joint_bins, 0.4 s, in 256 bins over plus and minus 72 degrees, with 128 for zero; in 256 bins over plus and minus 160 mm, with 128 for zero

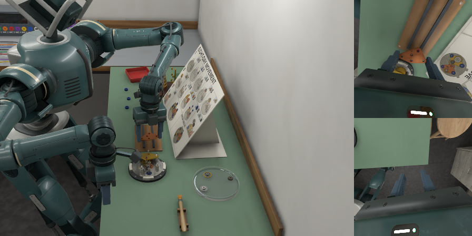R joints 95 75 -84 110 -85 100 1, 400 -369 142, 0 0 -100, 56 -83 0, 40. L joints 100 21 -104 111 95 -76 37, 369 30 59, 0 0 -100, 78 63 -1, 68. Torso joints 333. Base. Camera 808 -1096 935, -24 80 -55, 95 32 5

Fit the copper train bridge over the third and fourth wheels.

128 128 128 128 128 128 128 92 129 103 134 96 136 122 121 131 127 128 128 128
